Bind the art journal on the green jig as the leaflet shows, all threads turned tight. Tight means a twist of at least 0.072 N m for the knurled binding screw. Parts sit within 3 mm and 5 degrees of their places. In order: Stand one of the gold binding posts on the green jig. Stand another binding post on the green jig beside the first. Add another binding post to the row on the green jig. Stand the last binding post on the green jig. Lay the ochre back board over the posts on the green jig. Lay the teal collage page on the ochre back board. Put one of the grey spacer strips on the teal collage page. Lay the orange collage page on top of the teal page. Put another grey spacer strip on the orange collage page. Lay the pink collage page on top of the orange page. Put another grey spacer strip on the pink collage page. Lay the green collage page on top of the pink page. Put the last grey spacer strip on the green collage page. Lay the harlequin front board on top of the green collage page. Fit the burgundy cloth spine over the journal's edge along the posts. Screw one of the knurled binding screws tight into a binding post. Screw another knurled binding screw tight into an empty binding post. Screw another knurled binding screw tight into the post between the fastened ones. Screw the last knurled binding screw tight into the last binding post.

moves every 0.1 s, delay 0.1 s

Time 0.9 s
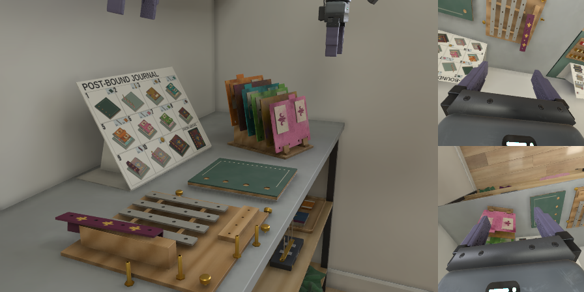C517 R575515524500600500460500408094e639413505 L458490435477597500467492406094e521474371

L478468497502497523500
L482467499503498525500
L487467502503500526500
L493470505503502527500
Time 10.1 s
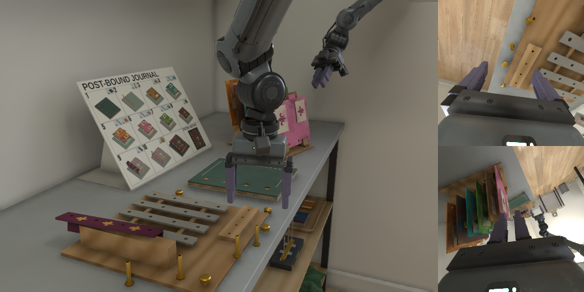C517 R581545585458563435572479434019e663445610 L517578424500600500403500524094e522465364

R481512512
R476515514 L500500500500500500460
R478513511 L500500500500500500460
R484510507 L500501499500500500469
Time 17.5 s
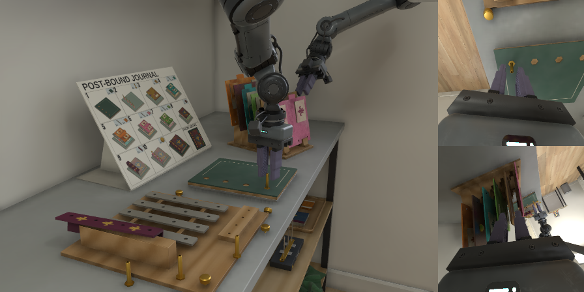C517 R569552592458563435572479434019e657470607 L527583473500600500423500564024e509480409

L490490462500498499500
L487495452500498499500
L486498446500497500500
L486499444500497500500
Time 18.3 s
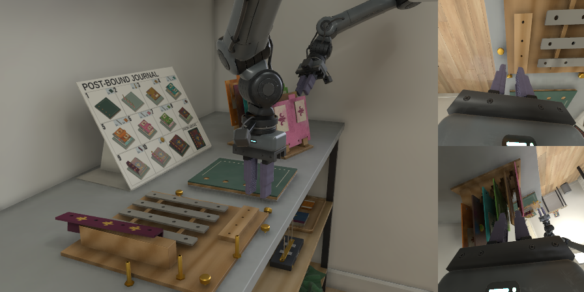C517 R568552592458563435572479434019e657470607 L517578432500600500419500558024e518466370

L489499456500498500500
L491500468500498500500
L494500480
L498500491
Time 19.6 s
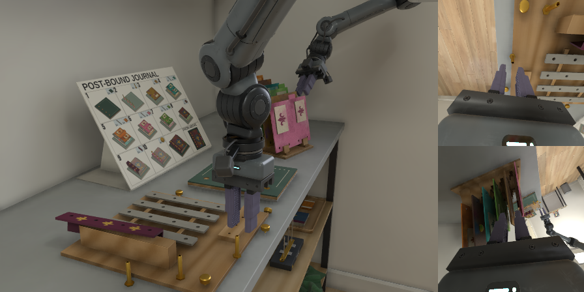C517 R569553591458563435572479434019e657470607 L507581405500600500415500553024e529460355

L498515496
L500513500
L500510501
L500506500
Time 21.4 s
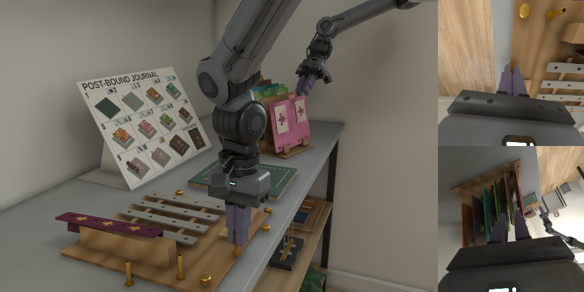C517 R569552592458563435572479434019e657470607 L506586404500600499414500552006e528462357

L503485524e491497508
L505488537500501500500e484502517
L507492548e479508526
L508496554500501500500
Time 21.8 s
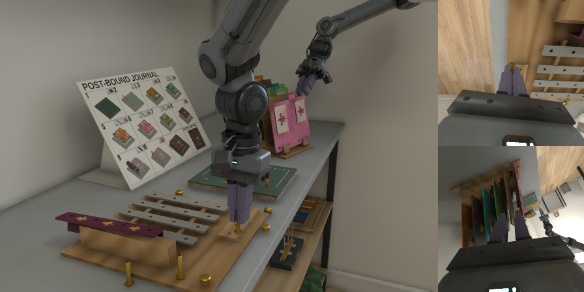C517 R568553591458563435572479434019e657470607 L508579414499600500415500552006e525462360

L508497558
L508497558500501500500
L508497557
L507496557e481511551
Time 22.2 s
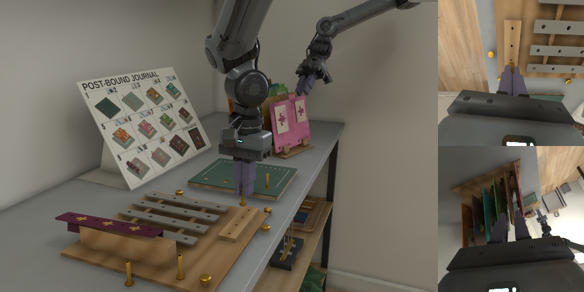C517 R569552592458563435572479434019e657470607 L511578439499600500416500554006e514468377

L508496558500501500500e484509554
L508496557e489510553
L508499552500501500500e493509551
L507502546
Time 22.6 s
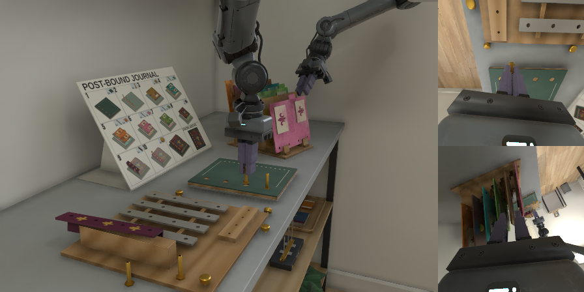C517 R568552592458563435572479434019e657470607 L514576465499600500416500554006e507473400

L505506535
L503509523
L501510511
L500508503
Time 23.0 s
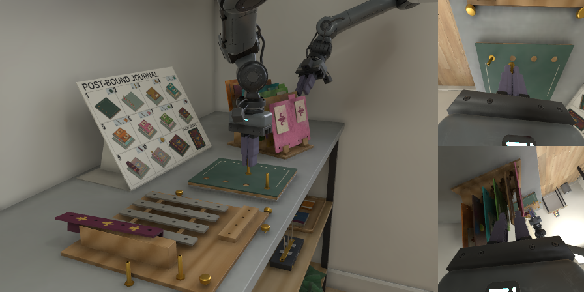C517 R569552592458563435572479434019e657470607 L516579481500600499416500555006e507477416

L500504500
hold
hold
hold
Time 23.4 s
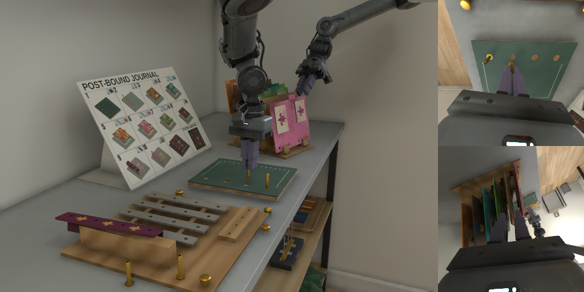C517 R569552592458563435572479434019e657470607 L516581481499600500416500555006e508478417

hold
L497505496
L494510492499499500500
L496509493
L499506498
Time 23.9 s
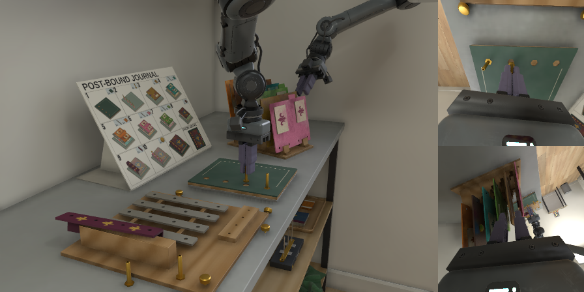C517 R569553591458563435572479434019e657470607 L515583479499600499416500554006e508479416

L500504500
L500503500
hold
L500501499
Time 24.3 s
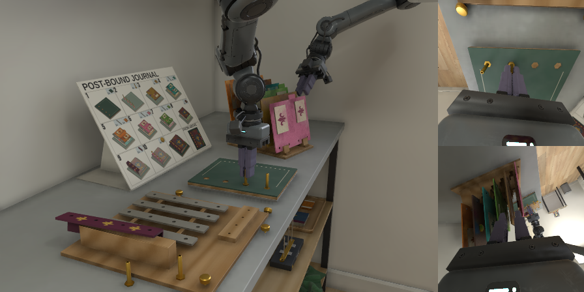C517 R569552592458563435572479434019e657470607 L515585479499600499416500554006e508480416

L501501500
hold
L500501501
hold
L499501501
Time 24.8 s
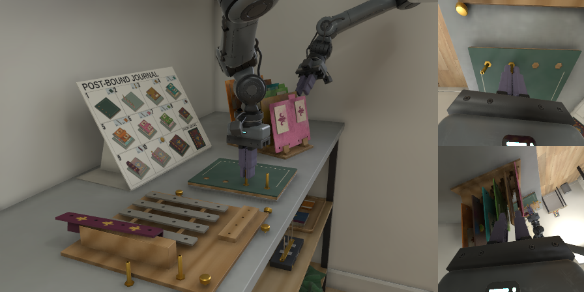C517 R569553591458563435572479434019e657470607 L515586479499600499416500554006e508480416

L499501500
L500501500501500500500
hold
hold
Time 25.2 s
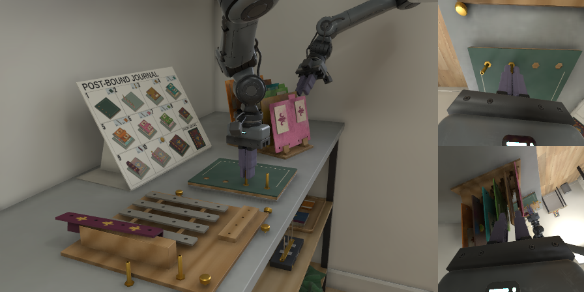C517 R569553591458563435572479434019e657470607 L515586479500600499416500554006e508480416

L500501500500500500518
hold
hold
hold
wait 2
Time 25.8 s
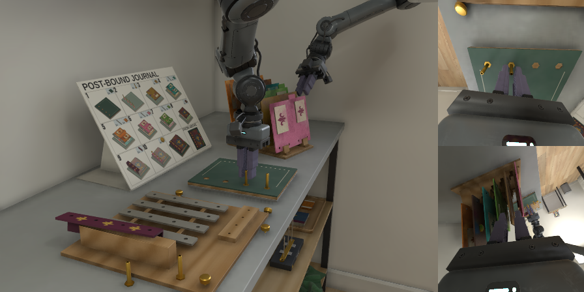C517 R569553592458563435572479434019e657470607 L515586479500600499416500554021e508480416

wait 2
L500498500
L500495500
L498490498500499500500
L496486493500497500500
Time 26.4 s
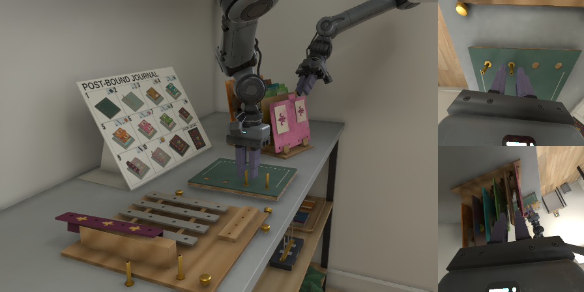C517 R569552592458563435572479434019e657470607 L515585479500600499416500554024e508480415

L492486483500494500500
L487489471500490500500
L481493461500486500500e500488462
L477497453500483500500
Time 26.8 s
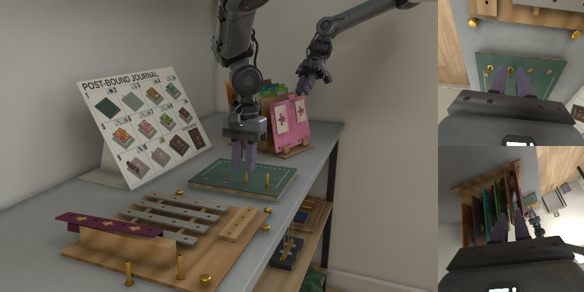C517 R569552592458563435572479434019e657470607 L510579469500600499410500544024e507475402

L475499448500481500500
L476499447500481499500
L475499448500481500500
L474499448500481500500
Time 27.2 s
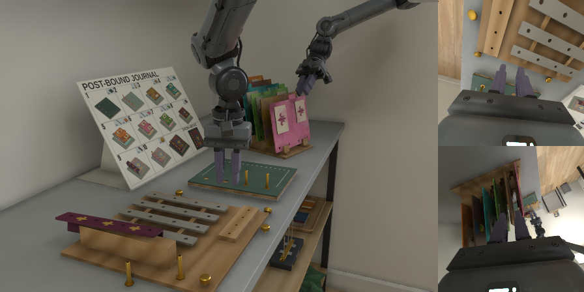C517 R569553591458563435572479434019e657470607 L501578449500600499402500520024e511471387

L475500447500481500500e513487467
L475500448500481500500
L475499448500482500500
L476499448500482500500
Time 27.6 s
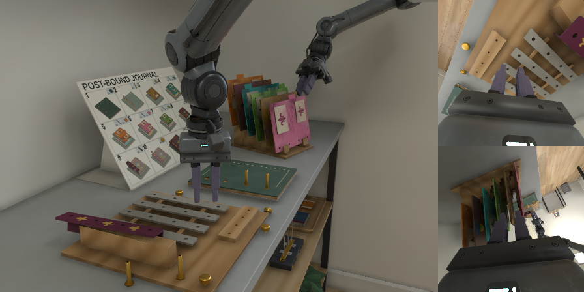C517 R569552592458563435572479434019e657470607 L490578426500600499400500490024e517466372

L476499451500482501500
L478499456500484501500
L483500465500487500500
L489500476500491500500
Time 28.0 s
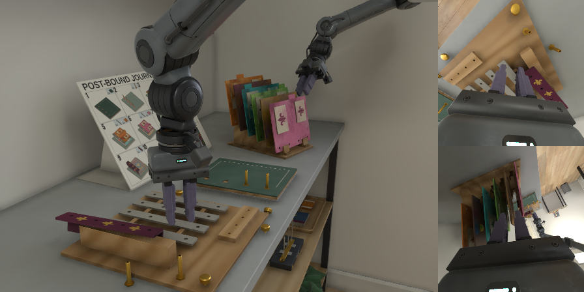C517 R569552591458563435572479434019e657470607 L480577404500600500407500464024e522464363

L494500488500495500500
L498500495
hold
L500500500
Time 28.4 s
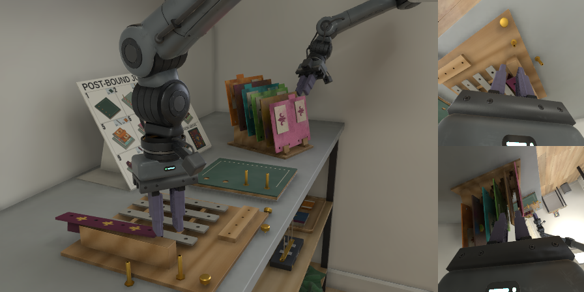C517 R569552592458563435572479434019e657470607 L477577397500600500410500456024e524463362

hold
hold
L502497496
L505496490
L508502483500499500500
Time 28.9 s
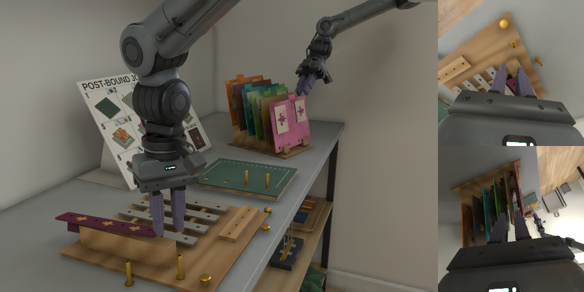C517 R568552592458563435572479434019e657470607 L477577396500600500410500456024e524463361

L510509481500498500500
L509512484
L506513491500499500500
L502514496e498503503
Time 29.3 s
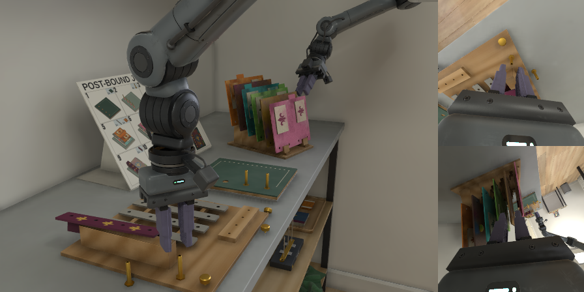C517 R569553591458563435572479434019e657470607 L481580389500600500411500454024e527462357

L500515499e496505506
L499513500e498506505
L501510500e499503503
L500505500
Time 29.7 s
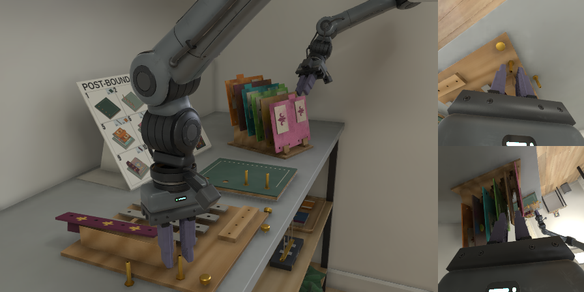C517 R569553592458563435572479434019e657470607 L481587388500600500411500454024e526465360

hold
hold
L500500500500500501476
hold
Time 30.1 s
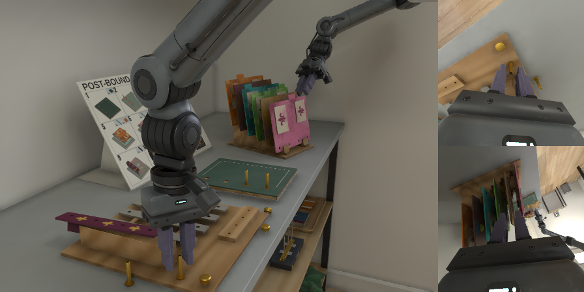C517 R569552592458563435572479434019e657470607 L481587388500600500411500454024e526465360

hold
hold
hold
hold
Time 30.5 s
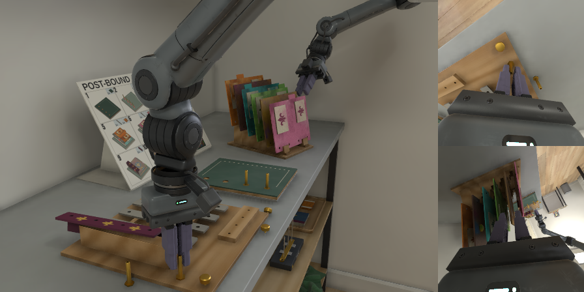C517 R569552592458563435572479434019e657470607 L481587388499600500411499454006e526465360

hold
hold
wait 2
L500496500
L501492501
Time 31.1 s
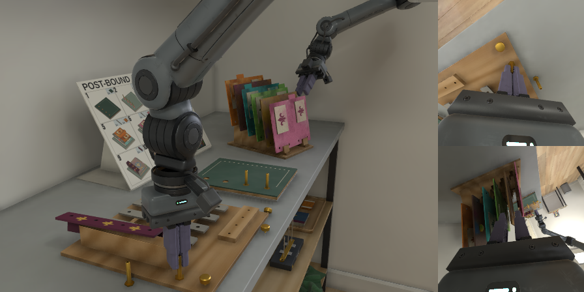C517 R569552592458563435572479434019e657470607 L481587388499600500411499454006e526465360

L501485505
L502479511
L504475522
L506473533
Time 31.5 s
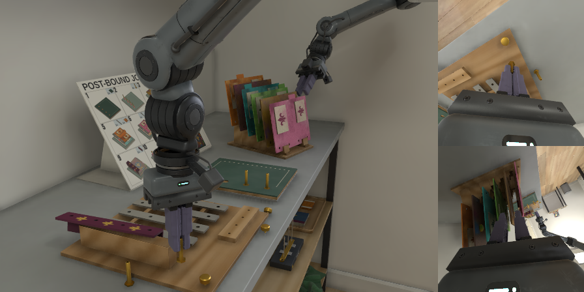C517 R569553591458563435572479434019e657470607 L482580392499600500411499453006e527462358

L508474543500501499500
L509476550
L511481553
L511487555e480503525
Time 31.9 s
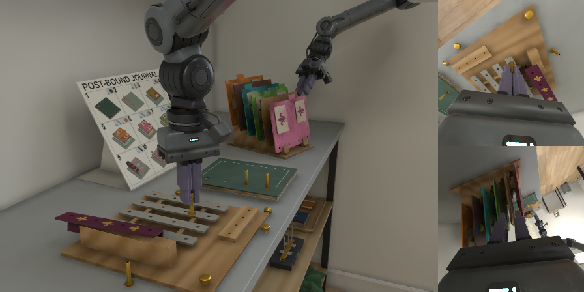C517 R568553591458563435572479434019e657470607 L485568412499600500411499454006e524461360

L511492557
L510495558500501500500
L511497558
L511498557
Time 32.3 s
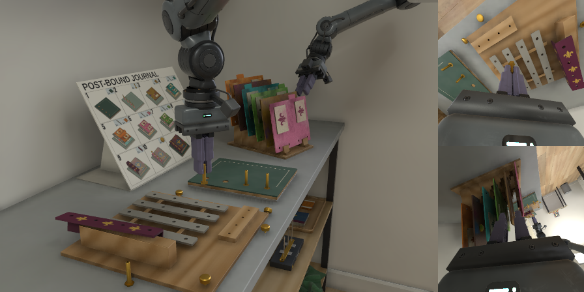C517 R568552592458563435572479434019e657470607 L490565437500600500411500455006e515464373

L511500557
L511503557500501500500e486510548
L511509555e489510551
L510514554e494513551
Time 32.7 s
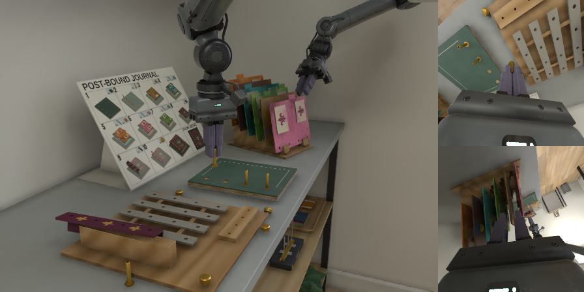C517 R569552591458563435572479434019e657470607 L495566463500600500410500456006e508469393

L510520550e499516549
L509523544e503516545
L507523533501501500500
L505521521
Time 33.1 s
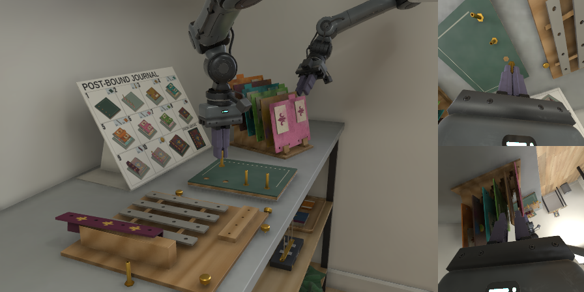C517 R569552592458563435572479434019e657470607 L499575484500600500410500456006e507475415

L502515510
L500509503
L499505500
hold
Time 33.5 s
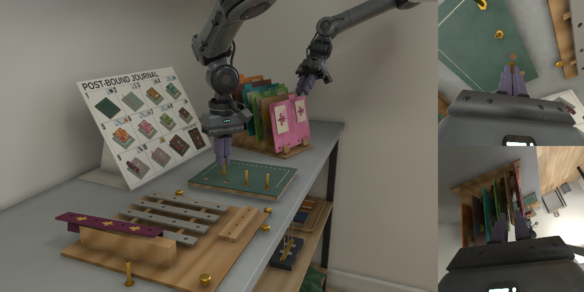C517 R568552591458563435572479434019e657470607 L500581488500600500410500457006e509480422

hold
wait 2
L502504495499497500500
L504508491499495500500
L503509493
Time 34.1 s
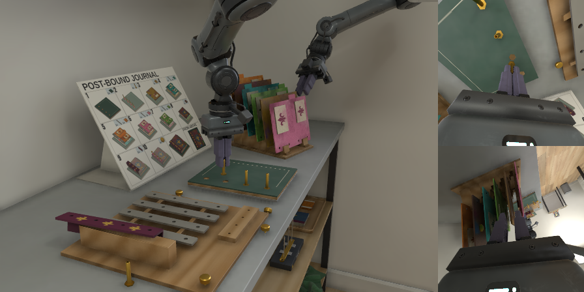C517 R568552592458563435572479434019e657470607 L500582486500600499411500454006e509481421

L501506498500499500500
L500504500
L499503500
hold
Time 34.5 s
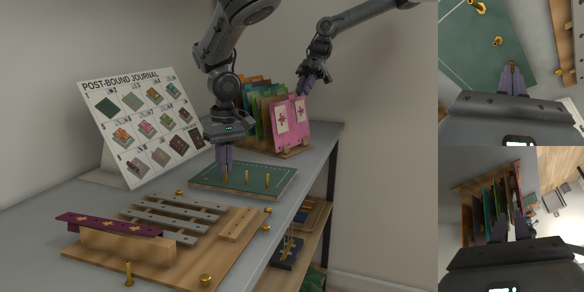C517 R569552592458563435572479434019e657470607 L501585485500600499412500452006e509482421

L501501500
hold
L501501500
L500501501
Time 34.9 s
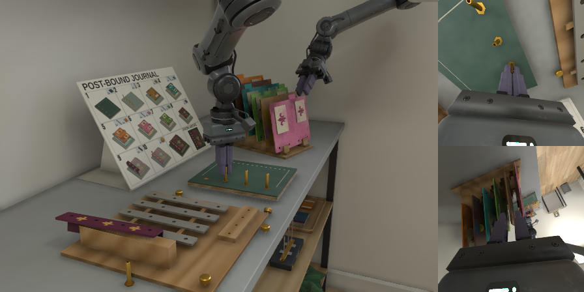C517 R569552592458563435572479434019e657470607 L501585485500600499412500452006e510482421

hold
hold
L500501500
hold
hold
L500501500500500500518
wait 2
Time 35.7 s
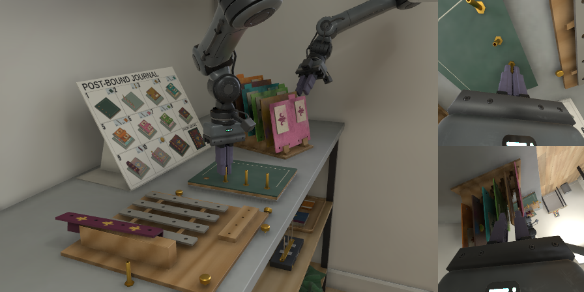C517 R569552592458563435572479434019e657470607 L501586485500600499412500452006e510482421

hold
hold
hold
L500499500
